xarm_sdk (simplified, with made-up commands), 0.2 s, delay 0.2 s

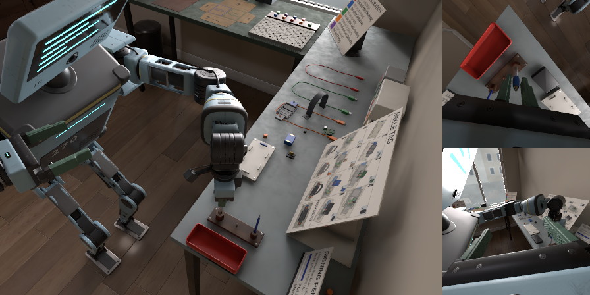R 345 -123 360, 26 96 -7, 96 -25 12, 110. L 604 64 115, 0 -1 -100, -56 83 0, 20. Camera 798 -313 806, -32 58 -75, 85 53 5
right.set_servo_cartesian([345.4, -122.6, 360.0, 121.2, -82.2, 133.8])
right.set_gripper_position(850)
left.set_servo_cartesian([603.5, 64.2, 115.4, -179.7, -0.1, -145.9])
left.set_gripper_position(157)

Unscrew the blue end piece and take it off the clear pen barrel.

right.set_servo_cartesian([345.2, -122.7, 360.0, 120.9, -82.2, 134.1])
left.set_servo_cartesian([604.3, 63.8, 115.5, -179.7, 0.1, -184.2])
left.set_gripper_position(64)
